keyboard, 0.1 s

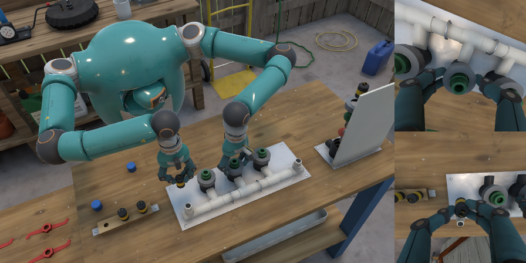R -122 757 512, 0 100 0, 92 0 39, 16, tips 0 -16 145, 12 17 146, -12 17 146. L 51 809 584, -1 100 0, -79 -1 -62, 50, tips 0 34 145, 12 -33 146, -12 -34 146. Base. Camera 1725, -6 73 68, 100 9 0

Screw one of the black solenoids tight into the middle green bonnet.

R> x15 index 0 0 -1 L> w1 e12 x15
